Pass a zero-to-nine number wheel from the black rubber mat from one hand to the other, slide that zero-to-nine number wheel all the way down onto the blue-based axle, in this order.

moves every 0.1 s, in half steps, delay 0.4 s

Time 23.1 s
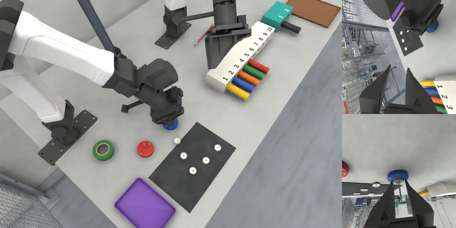C557 R499657341553584505503492600033 L527608356508567426501574567041

R458398506
R451424506
R455452505
hold
R478480502
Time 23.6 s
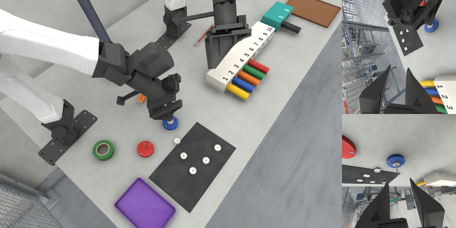C557 R498642341558581505503492600053 L527608356508567426501574567041

hold
hold
hold
hold
hold
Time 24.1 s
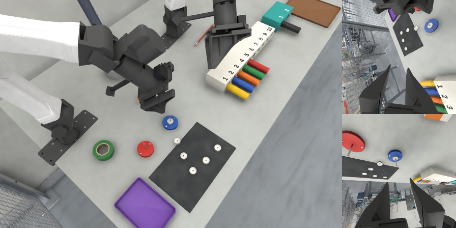C557 R493634341555583506503491600053 L527608356508567426501574567041

hold
hold
hold
hold
hold
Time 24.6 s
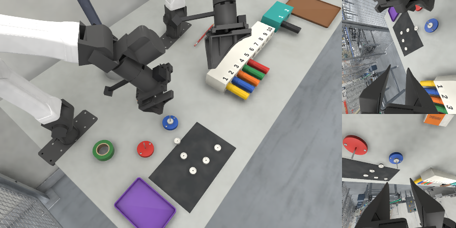C557 R491634341553585505503492600053 L527608356508567426501574567041

hold
hold
hold
hold
